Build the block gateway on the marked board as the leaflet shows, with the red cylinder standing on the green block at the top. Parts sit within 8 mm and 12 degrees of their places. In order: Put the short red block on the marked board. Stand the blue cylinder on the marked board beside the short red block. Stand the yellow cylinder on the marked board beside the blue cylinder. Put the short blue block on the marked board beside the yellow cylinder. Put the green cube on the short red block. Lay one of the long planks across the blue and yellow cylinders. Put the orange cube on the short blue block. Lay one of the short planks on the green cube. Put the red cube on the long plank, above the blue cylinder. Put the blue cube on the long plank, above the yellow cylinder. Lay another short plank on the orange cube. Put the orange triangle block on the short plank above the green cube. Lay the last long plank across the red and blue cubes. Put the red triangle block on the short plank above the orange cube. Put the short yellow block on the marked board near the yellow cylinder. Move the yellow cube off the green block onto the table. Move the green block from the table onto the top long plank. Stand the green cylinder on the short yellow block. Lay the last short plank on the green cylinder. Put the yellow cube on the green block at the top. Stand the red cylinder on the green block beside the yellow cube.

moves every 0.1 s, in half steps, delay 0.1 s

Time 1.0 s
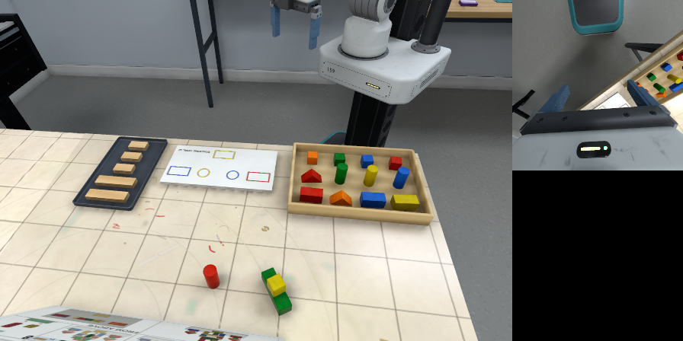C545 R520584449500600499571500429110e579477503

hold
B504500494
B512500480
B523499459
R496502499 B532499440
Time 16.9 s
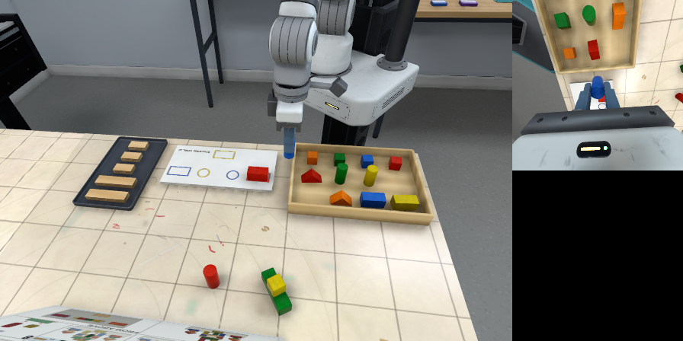C545 R514614381500600500485500401023e534487441

R393524512
R399528511
R413532509
R430534507
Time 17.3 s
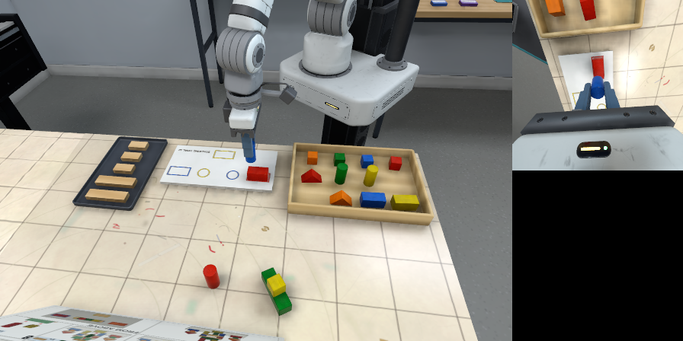C545 R489619384501600500485500401023e523491438

R451536505
R469534504
R485524503
R494512501
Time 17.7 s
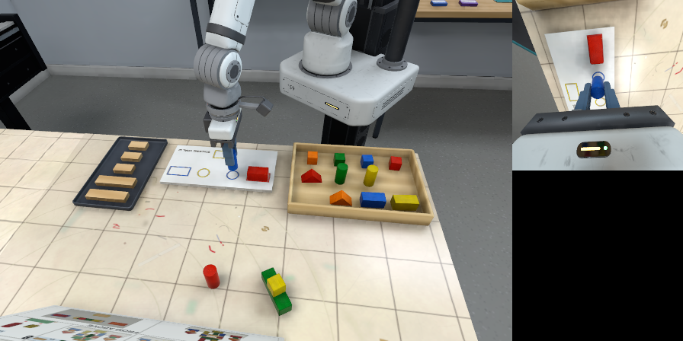C545 R480626385500600500485500401023e515496435

hold
hold
hold
R500510500
R501520498
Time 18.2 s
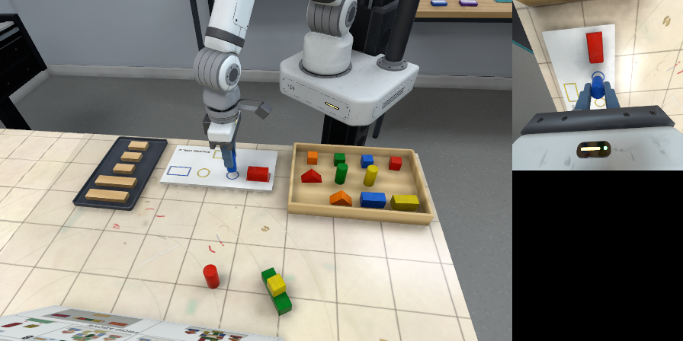C545 R479627385500600500485500401023e514497434

R500522497
R498516499
R500510500
R502506501
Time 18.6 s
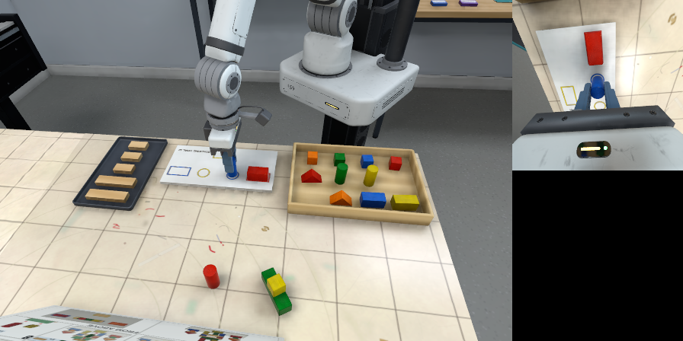C545 R479631385500600500485500401023e512499432

hold
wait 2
R500500500500500500522
hold
hold
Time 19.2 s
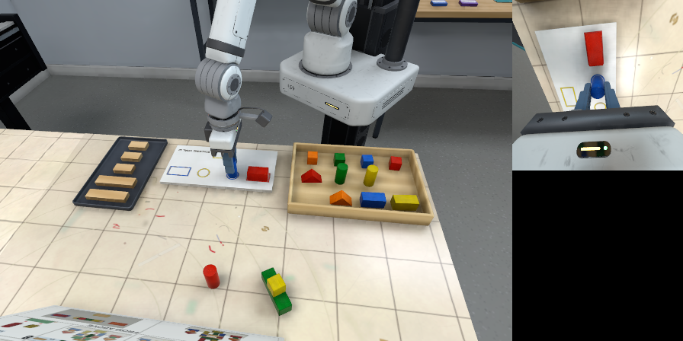C545 R479632385500600500485500401023e512499431

hold
hold
hold
R500490500
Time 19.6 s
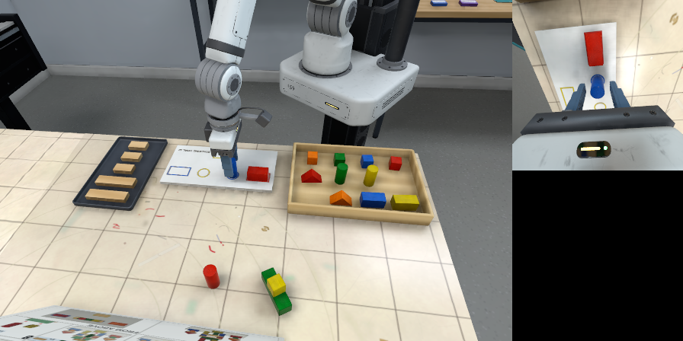C545 R479632385500600500485500401045e512499431

R500474500
R503456500
R508440499
R530438497
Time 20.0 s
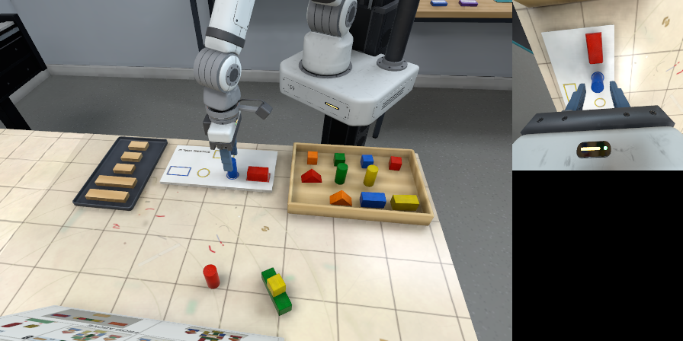C545 R480627385500600500485500401045e514497434

R562448494
R590462491
R601472489
R604480489
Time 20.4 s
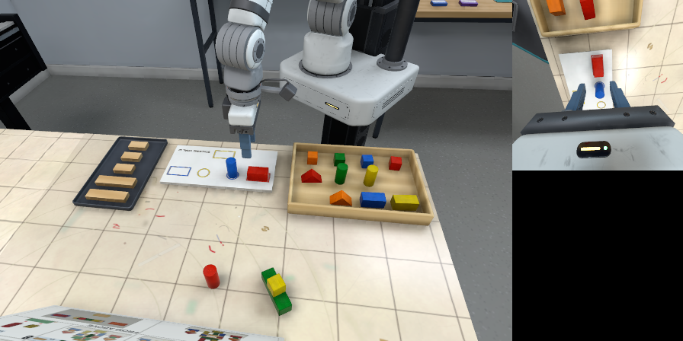C545 R494616383500600500485500401045e524490439

R606486490
R607490488
R607494488
R607498488
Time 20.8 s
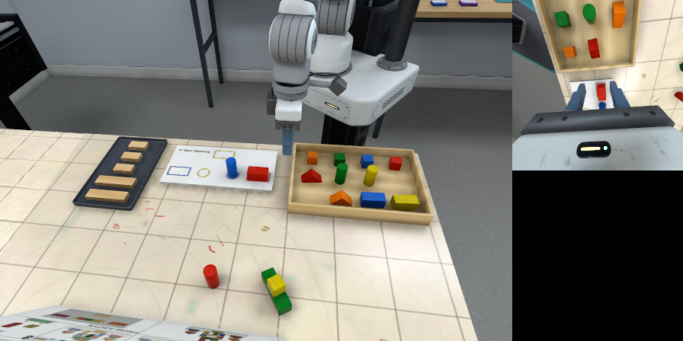C545 R516613381500600500485500401045e535486442

R607500488
R607502488
R608508487
R602512488
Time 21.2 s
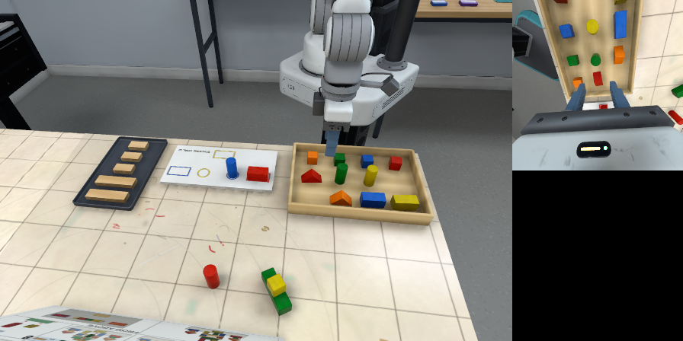C545 R538613378500600500485500401045e544485442

R594516489
R580522491
R566528492
R545534494
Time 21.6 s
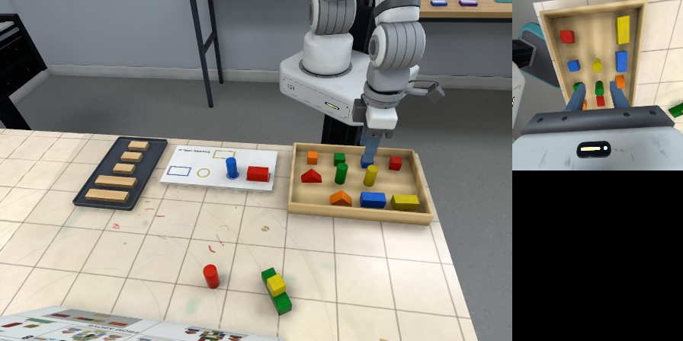C545 R557617377500600500485500401045e552487438

R524534495
R507526498500500500500
hold
hold
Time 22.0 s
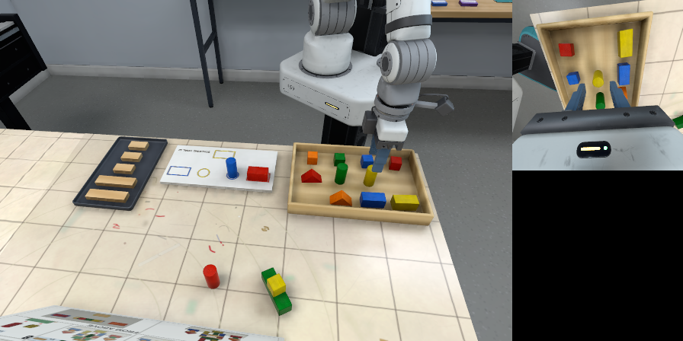C545 R562623376500600500485500401045e555490433

hold
R500520500
R498538499
R498544499
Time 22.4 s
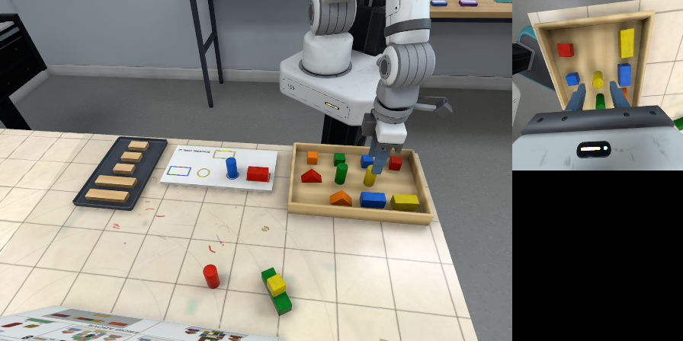C545 R562625376500600500485500401045e555491432

R500536500
R502526501
R500518500
hold
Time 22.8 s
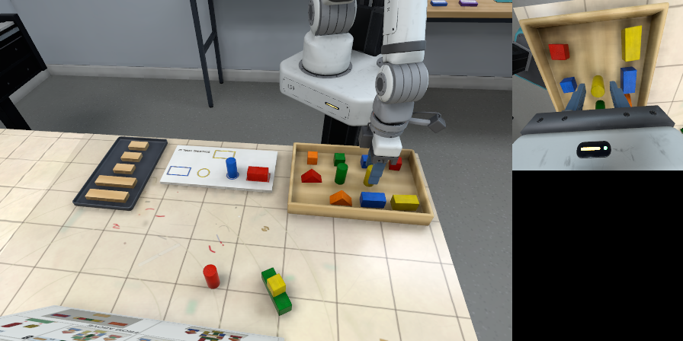C545 R562632376500600500485500401045e555494426

R499504502
hold
hold
R500498500500500500460
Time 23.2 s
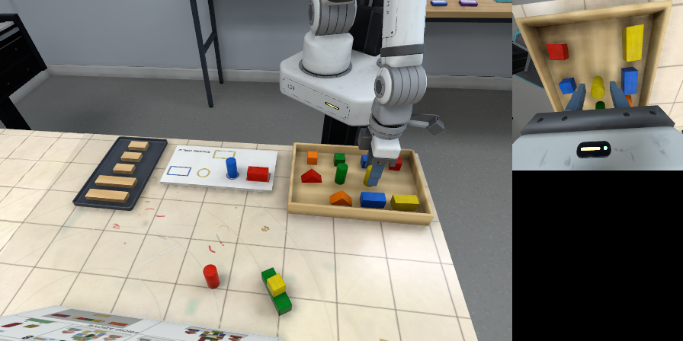C545 R561633376500600500485500401045e555495425

R500498500500500500460
R500500500500500500460
R500500500500500500465
hold
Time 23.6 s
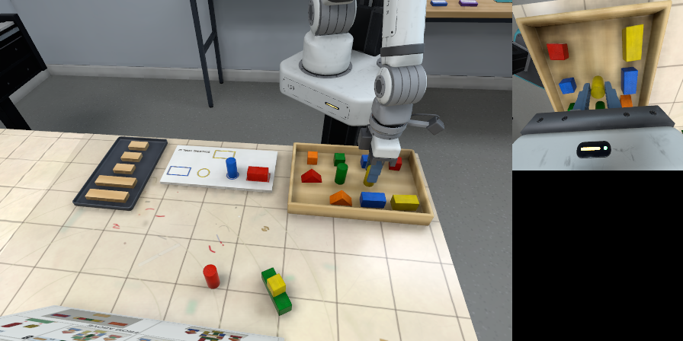C545 R561633376500600500485500401025e555495425

hold
R500496500
R500480500
R497460500
R489442502
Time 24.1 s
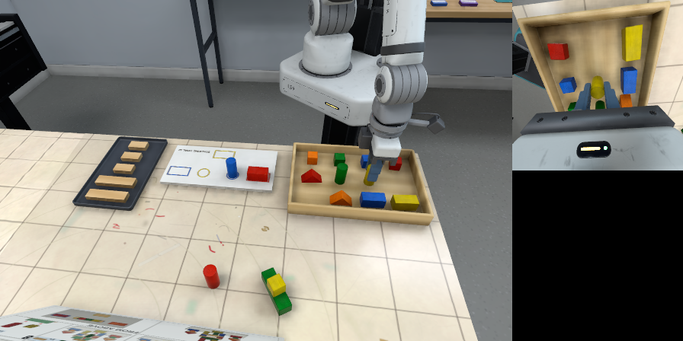C545 R561632376500600500485500401023e555494426

R475432503
R444434508
R414442510
R396456514
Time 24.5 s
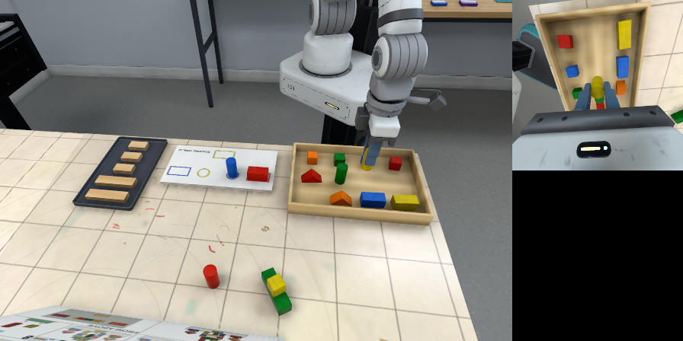C545 R556619376500600500485500401023e552488436

R391466515
R386476514
R385482513
R385488513
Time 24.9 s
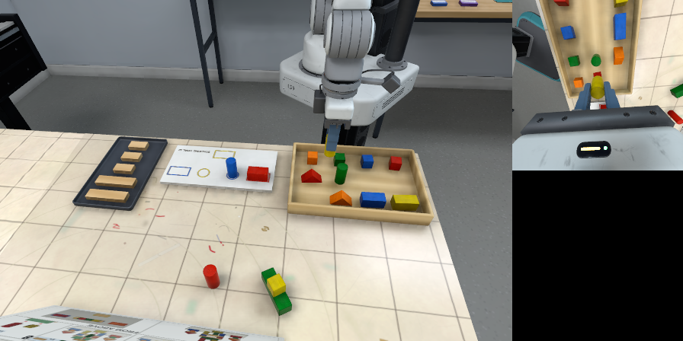C545 R533611379501600500485500401023e543485443

R385490513
R383496514
R383502514
R383506514
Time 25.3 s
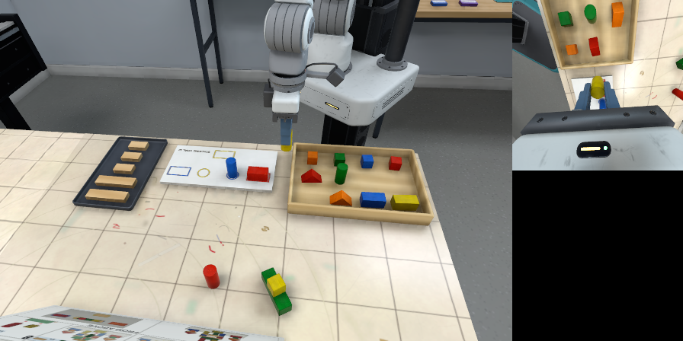C545 R509609382500600500485500401023e534485445

R383512514
R385518513
R386526511
R393534512500500500500
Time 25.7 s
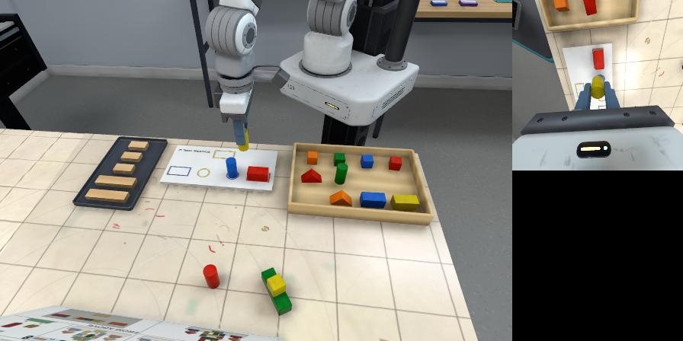C545 R485611385500600500485500401023e522489443

R404544510
R426550509
R448554506
R469548504
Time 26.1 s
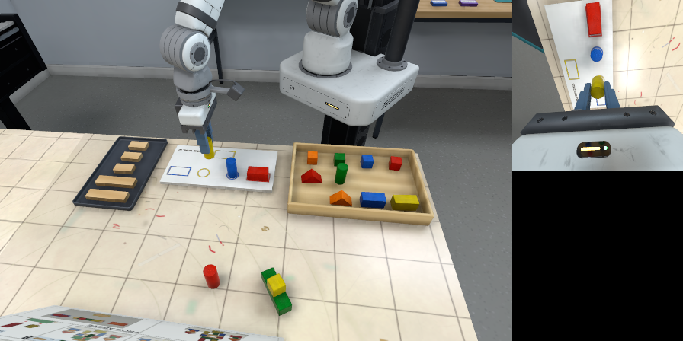C545 R465619387501600500485500401023e510496438

R484540501
R494522501
hold
hold
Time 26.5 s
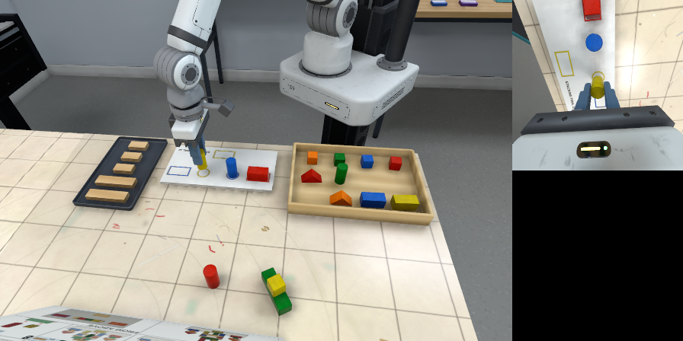C545 R461627388500600500485500401023e504501435

R500500500
R500502500
R500512500
R500520497
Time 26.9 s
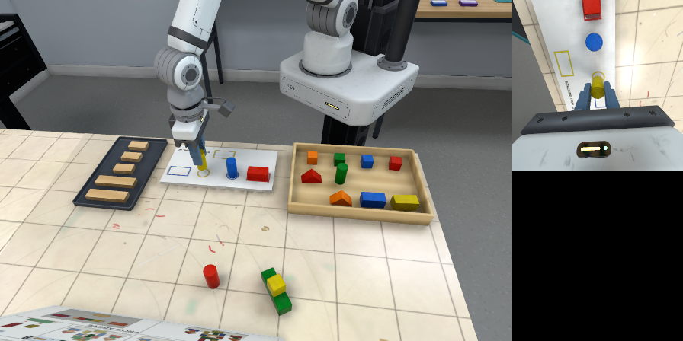C545 R461627388500600500485500401023e504501435

R500522497
R498516499
R500512500
hold
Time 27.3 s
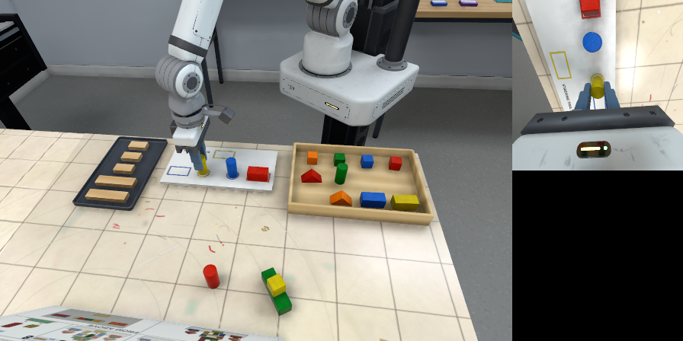C545 R461631387500600500485500401023e503503433

R502502501
hold
hold
R500502500500500500514
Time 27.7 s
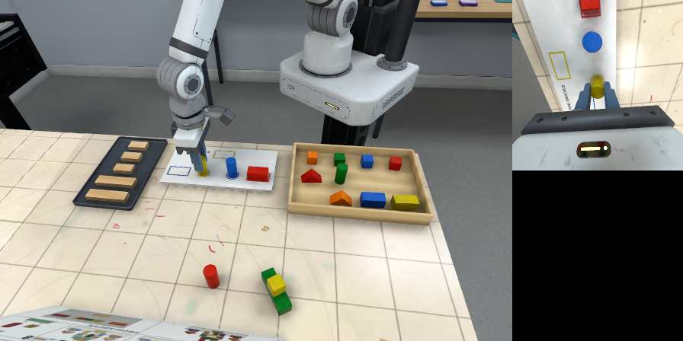C545 R461632387500600500485500401023e502503433

hold
hold
hold
R500488500
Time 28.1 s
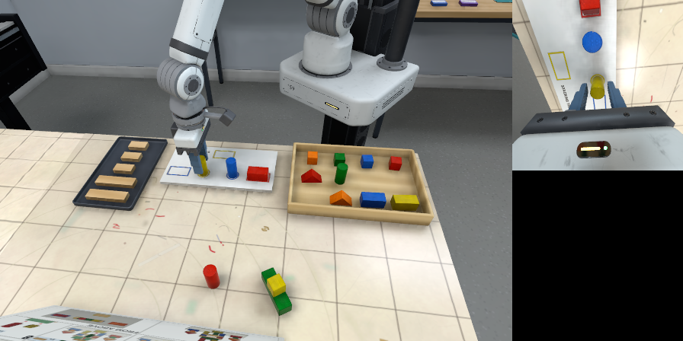C545 R461633387500600500485500401037e502503433

R500472500
R502450501
R503430500
R525428494
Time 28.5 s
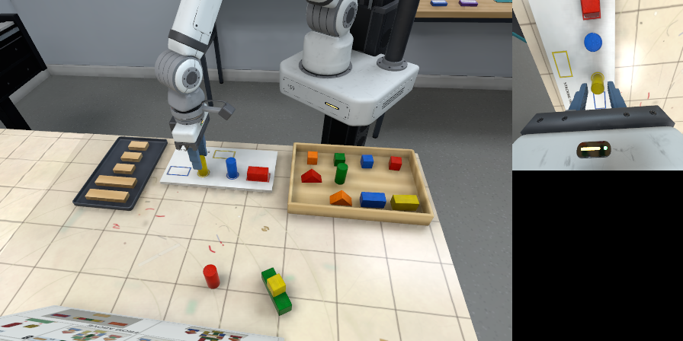C545 R461627387500600500485500401037e504501435

R561444483
R592466475
R607482471500498500500
R610492471
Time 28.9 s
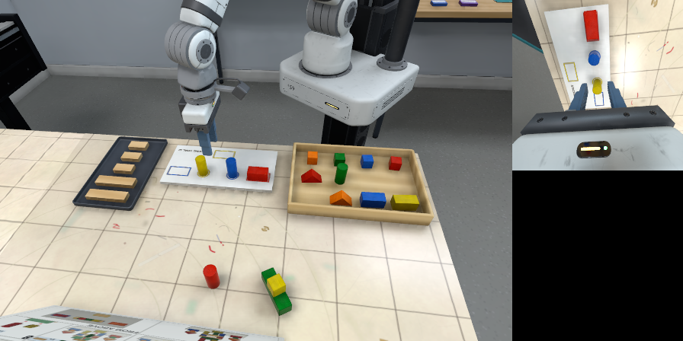C545 R469616385500600500485500401037e514494439

R611496469
R610500468501498498500
R611504469
R610508471
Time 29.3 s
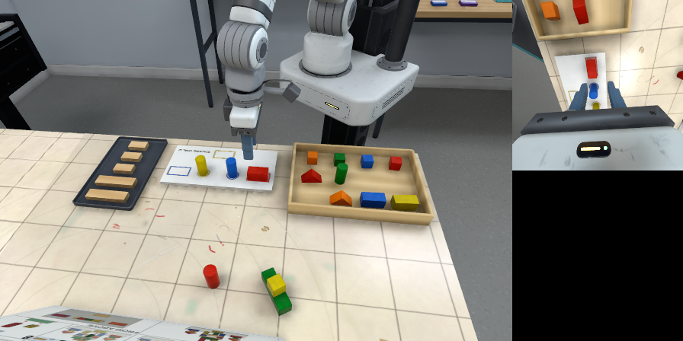C545 R495614378500600500487500401037e526490438

R610510471
R609512470
R610514468500498500500
R610516468
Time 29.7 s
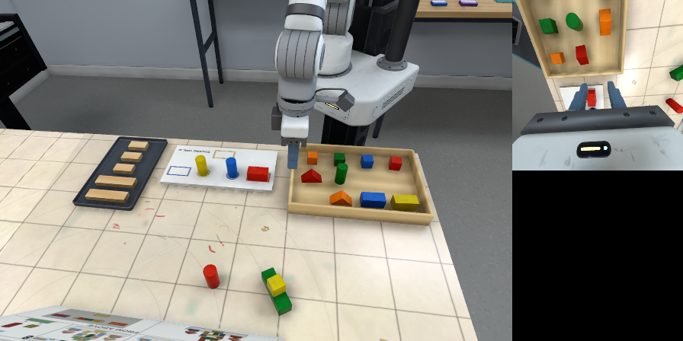C545 R518616372500600500487500401037e535490434

R609518470
R605522472
R599524472
R588526474498498499500
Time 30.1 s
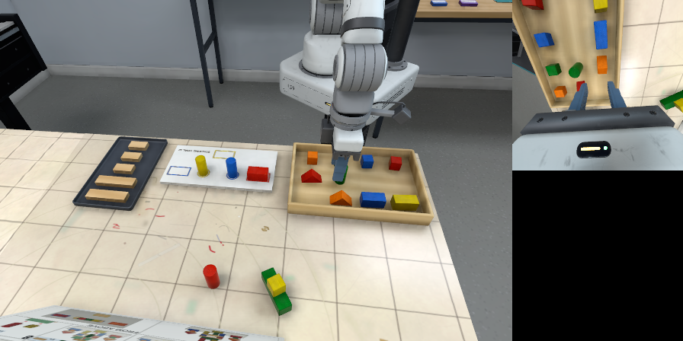C545 R541620366499600501488501401037e545493428

R574530479
R555530484
R534530491
R518522496
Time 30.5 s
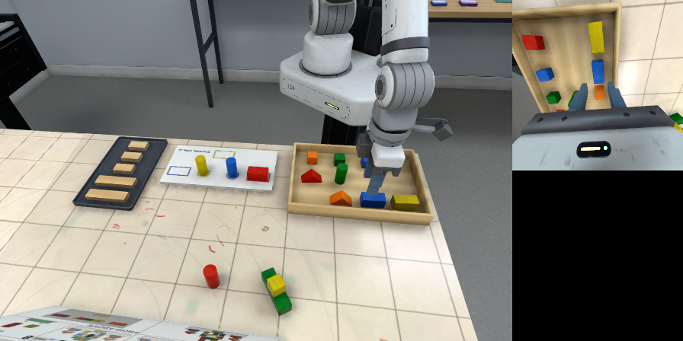C545 R557626361499600500489500401037e553497422

R507510498
R501502498
hold
hold
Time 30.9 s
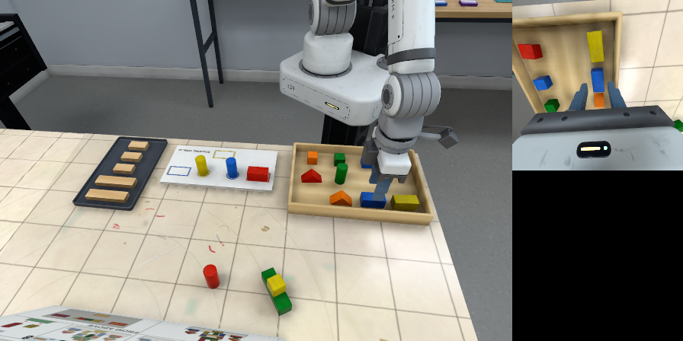C545 R559629360500600500489500401037e554498420

R500516500
R500530500
R500536500
R500530500
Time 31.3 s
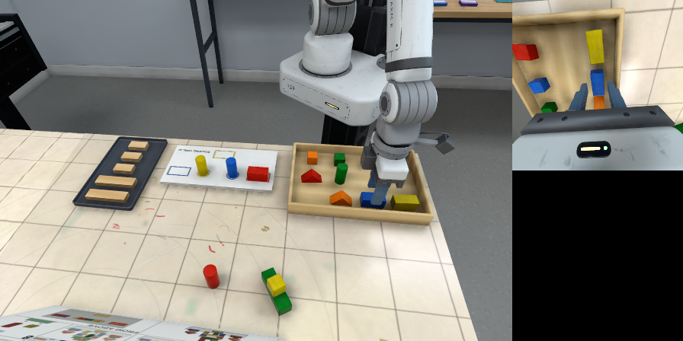C545 R559633360500600500489500401037e554500418

R500524500
R500516500
R500508500
hold
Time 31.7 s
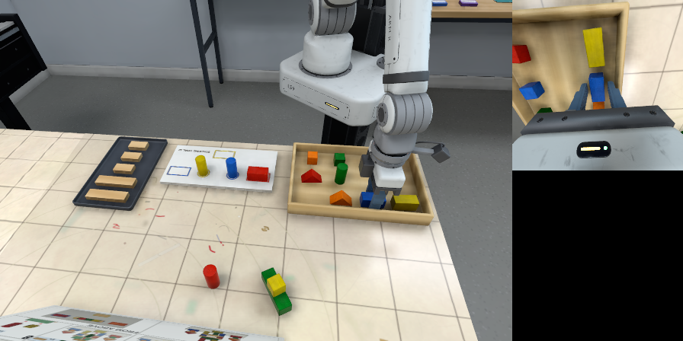C545 R559638360500600500489500401037e554503415

hold
hold
R500498500500500500463
hold
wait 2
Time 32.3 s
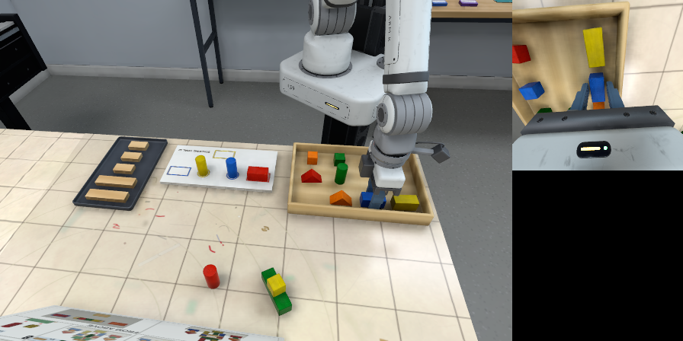C545 R559638360500600500489500401029e554503415

hold
hold
R500490500
R499472502
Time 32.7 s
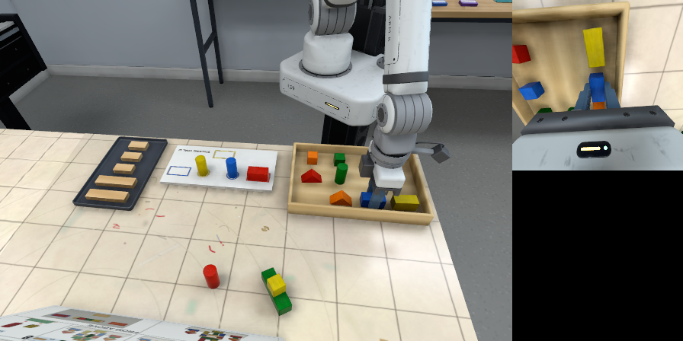C545 R559638360500600500489500401024e554503415

R486454505
R463446509
R434448518
R411454525
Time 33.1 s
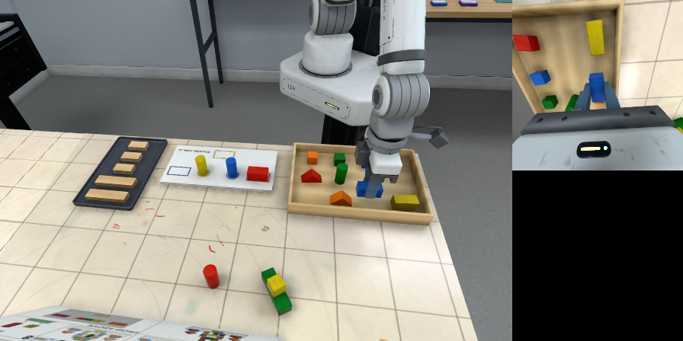C545 R554628362500600500489500401024e552498420

R398462528
R393468529500502500500
R391472528
R390476529
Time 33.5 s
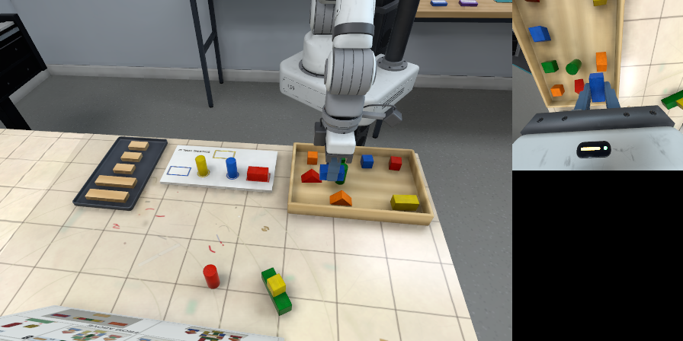C545 R533620367501600499488500401024e542493429

R389480531
R387484530502502501500
R387486530
R387488530
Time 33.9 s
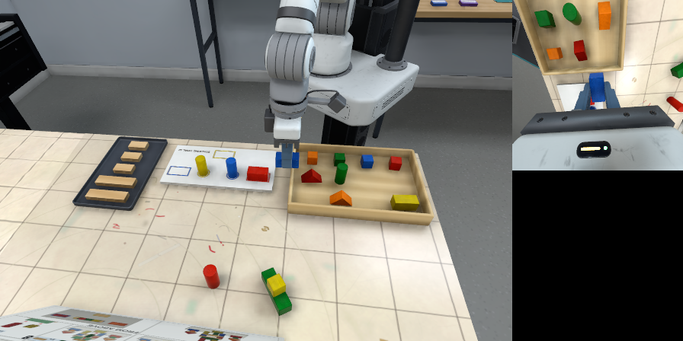C545 R509616373501600500487500401024e532491434

R387492530
R387494530
R387498530
R387502530502502501500
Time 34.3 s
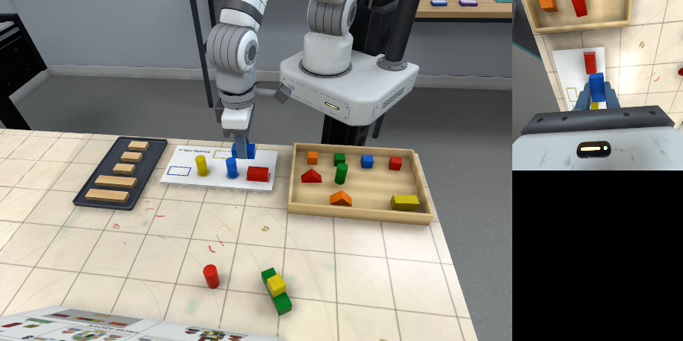C545 R485615379500600500487500401024e522492437

R387508530
R387516527
R391524528
R399532527499502502500
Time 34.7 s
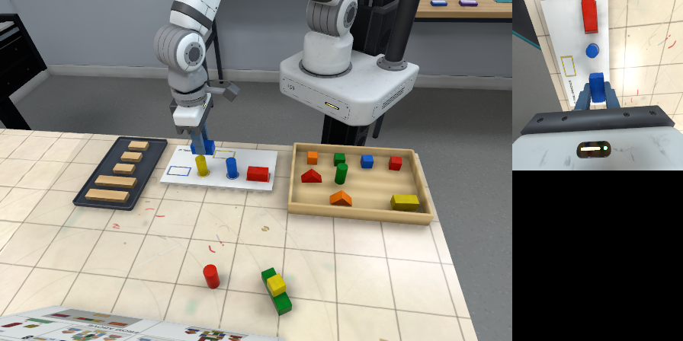C545 R462617386501600500486501401024e510496438

R419542521
R441550515
R464552508
R483546502
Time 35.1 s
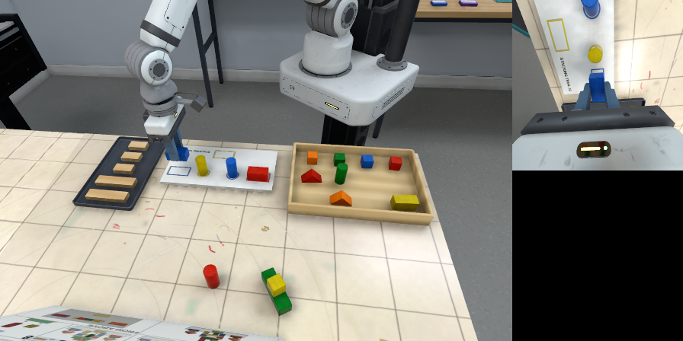C545 R446626390500600500485500401024e498504437

R496530502500500500500
R502514501
hold
hold
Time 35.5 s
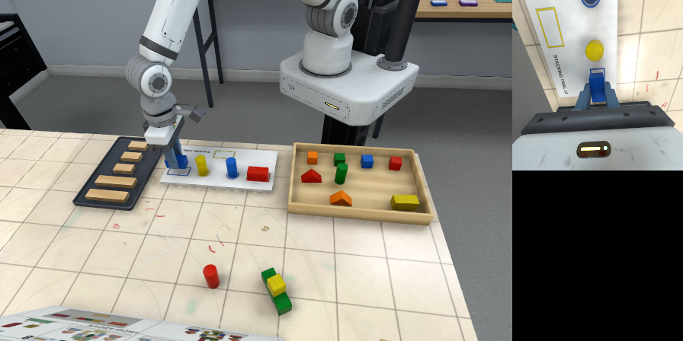C545 R445632390500600500485500401024e495508435

R500498500
hold
hold
R500498500
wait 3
R500510500
R498520499
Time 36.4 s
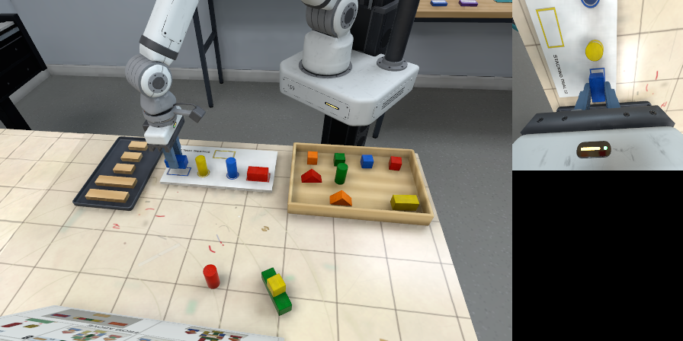C545 R445632390500600500485500401024e495508435

R498524499
R500518500
R502512501
R500506500
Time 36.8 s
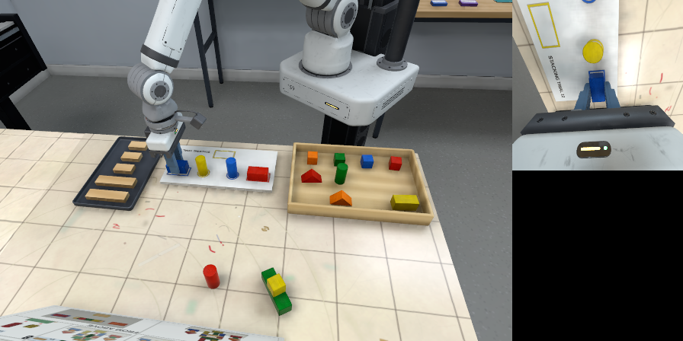C545 R445636390500600500485500401024e493510433

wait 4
R500502500
hold
hold
R500502500500500500513
hold
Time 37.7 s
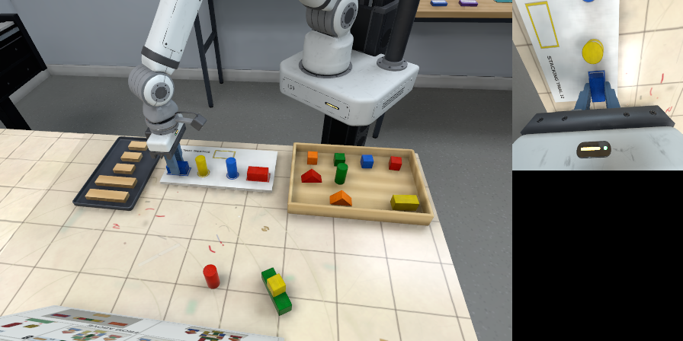C545 R445637390500600500485500401024e493510433

hold
hold
R502490501
R502472501
